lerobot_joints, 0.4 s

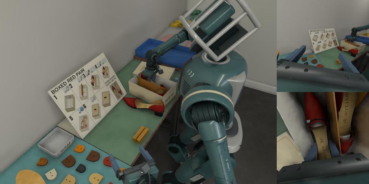R joints 68 74 -88 121 -106 77 -107, 354 -316 53, 0 0 -100, 41 91 0, 37. L joints -29 30 60 120 126 -78 107, 305 380 264, 68 -73 -7, -73 -64 -24, 110. Torso joints 379. Base. Camera 140 797 924, 20 -74 -64, -97 -24 -3
{"right_j1.pos": 67.8, "right_j2.pos": 73.9, "right_j3.pos": -88.0, "right_j4.pos": 120.9, "right_j5.pos": -105.7, "right_j6.pos": 76.8, "right_j7.pos": -107.0, "right_grip.pos": 34, "left_j1.pos": -29.1, "left_j2.pos": 30.0, "left_j3.pos": 59.5, "left_j4.pos": 120.2, "left_j5.pos": 126.0, "left_j6.pos": -78.4, "left_j7.pos": 107.1, "left_grip.pos": 100, "t1.pos": 379.4, "forward.pos": 0.0, "left.pos": 0.0, "turn_left.pos": 0.0}

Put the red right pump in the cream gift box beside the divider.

{"right_j1.pos": 65.8, "right_j2.pos": 73.0, "right_j3.pos": -89.0, "right_j4.pos": 119.7, "right_j5.pos": -107.7, "right_j6.pos": 74.6, "right_j7.pos": -106.8, "right_grip.pos": 29, "left_j1.pos": -29.1, "left_j2.pos": 29.9, "left_j3.pos": 59.6, "left_j4.pos": 120.2, "left_j5.pos": 126.0, "left_j6.pos": -78.5, "left_j7.pos": 107.1, "left_grip.pos": 100, "t1.pos": 379.5, "forward.pos": -0.1, "left.pos": 0.0, "turn_left.pos": 0.0}
